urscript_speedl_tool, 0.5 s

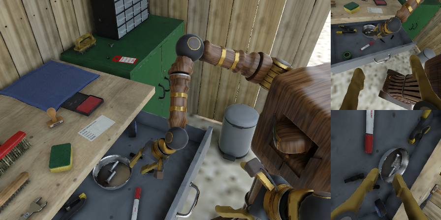R -91 749 563, -61 79 9, -77 -62 14, 32. L 159 509 320, -40 65 64, 57 -38 73, 100. Camera 1601, 0 65 76, 100 0 0

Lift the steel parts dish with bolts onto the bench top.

speedl(in_tool([-0.003, 0.000, 0.014, 0.01, -0.02, -0.02]), a=5) # right
rq_move(180) # right
speedl(in_tool([0.000, 0.000, 0.000, 0.00, 0.00, 0.00]), a=5) # left
rq_move(0) # left
